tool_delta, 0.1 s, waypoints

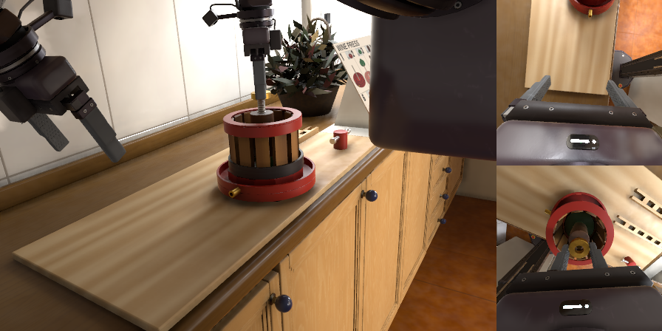R 15 143 810, 1 100 0, 6 0 100, 39. L -225 142 504, 25 89 37, 83 0 -55, 110. Base. Camera 360, -3 35 94, 100 7 0

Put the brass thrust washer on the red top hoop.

R500500520500500500492 L499499500501501500500 B500499500
